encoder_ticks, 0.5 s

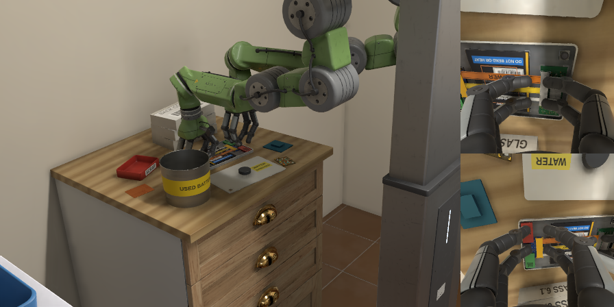R joints -31 -11 78 30 42 -115 -13, 464 50 942, 1 7 -100, 13 99 7, 18, tips 18 -17 146, 18 17 146, -18 17 147, -18 -17 146. L joints 0 -11 76 25 41 -110 -61, 519 175 900, -1 -9 -100, 12 99 -9, 14, tips 18 14 129, 18 -15 130, -18 -15 130, -18 14 129. Torso joints 806. Base. Camera -632 1231 1628, 63 -65 -41, -74 -67 -6
1697,1924,2930,2389,2523,736,1898,18,18,-17,146,18,17,146,-18,17,147,-18,-17,146,2047,1919,2913,2335,2509,800,1351,14,18,14,129,18,-15,130,-18,-15,130,-18,14,129,806,0,0,2048

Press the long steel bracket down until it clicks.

1698,1930,2927,2386,2524,736,1897,19,18,-18,147,18,18,147,-18,17,147,-18,-18,147,2046,1923,2902,2333,2506,809,1347,17,18,18,133,18,-16,130,-18,-15,131,-18,17,132,805,0,0,2048
